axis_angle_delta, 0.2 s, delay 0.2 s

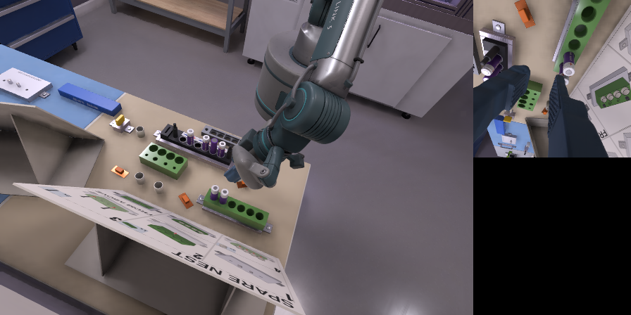R 631 -135 134, -4 -39 -92, 100 -10 0, 29. Base. Camera 950 -111 605, -61 -5 -79, -26 95 14

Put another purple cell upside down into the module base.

position: 2.5 1.7 -1.2; rotation: -0.99 0.11 0.00 17.7
base: 0.0 0.0 0.0
